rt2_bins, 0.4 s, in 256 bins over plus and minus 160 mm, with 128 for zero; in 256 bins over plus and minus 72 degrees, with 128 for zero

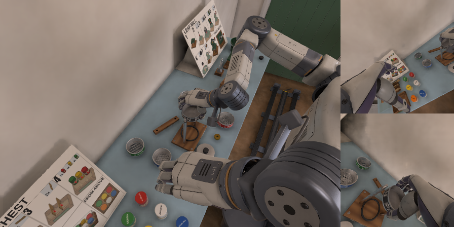R 498 50 1038, 17 -14 -97, 98 0 18, 74, tips 15 3 125, 21 92 126, 5 94 125, -12 88 122, -27 87 110. L 340 380 1270, 0 0 -100, -100 0 0, 96, tips 15 12 123, 21 -106 124, 4 -106 125, -13 -107 122, -28 -104 102. Base. Camera 311 505 1657, 33 -52 -79, -87 -50 -3

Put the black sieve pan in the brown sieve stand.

0 128 128 63 128 128 128 96 128 128 128 128 128 128 128 128 128 128 128 128 128 128 128 128 128 128 128 128 128 0 128 128 128 128 128 128 128 128 128 128 128 128 128 128 128 128 128 128
